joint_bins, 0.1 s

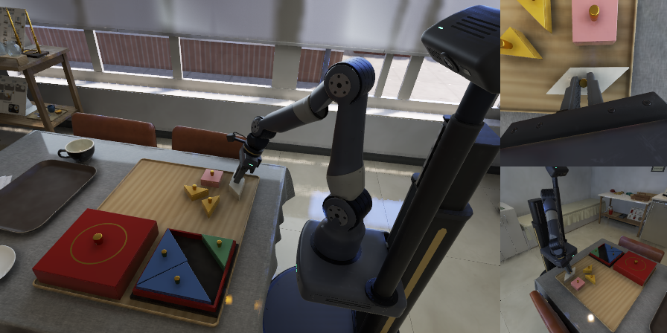R joints 32 18 110 26 40 -64, 423 -154 803, 37 9 -93, 25 -97 0, 13. Torso joints 327. Base. Camera 246 721 1496, 12 -80 -58, -98 -18 4

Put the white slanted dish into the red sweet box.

128 125 127 126 132 131 0 128 128 128 128
